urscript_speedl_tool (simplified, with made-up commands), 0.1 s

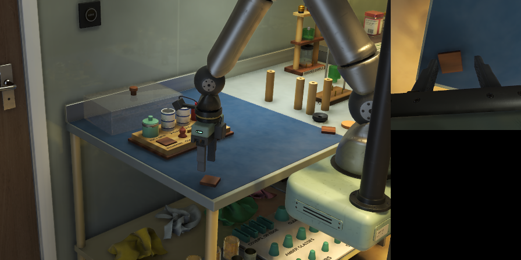R 46 685 1415, 0 100 1, 39 0 92, 57. Camera 738, 1 39 92, 100 -3 0

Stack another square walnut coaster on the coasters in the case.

speedl(in_tool([-0.032, -0.022, 0.054, 0.01, 0.02, -0.16]), a=5)
rq_move(123)
